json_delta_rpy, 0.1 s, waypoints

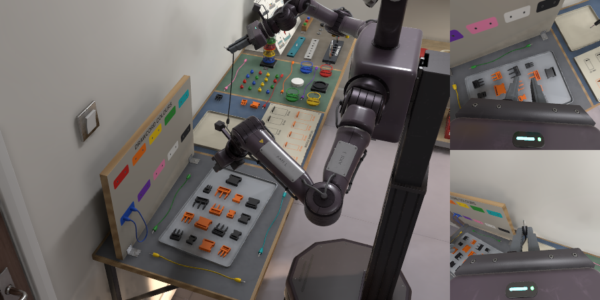R 567 -117 392, 78 35 -51, 41 -91 0, 10. L 472 268 179, 48 -26 -84, -48 -88 0, 24. Base. Camera 14 1470 1276, 27 -73 -63, -94 -34 0

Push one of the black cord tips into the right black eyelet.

{"right": {"position": {"x": 0.6, "y": -1.5, "z": -0.4}, "rotation": {"roll": 0.1, "pitch": 0.1, "yaw": 0.0}, "grip": 0.00}, "left": {"position": {"x": 0.5, "y": -1.3, "z": 0.0}, "rotation": {"roll": 0.2, "pitch": 0.1, "yaw": 0.0}}, "base": {"forward": -26.7, "left": 66.0, "turn_left": -0.1}}
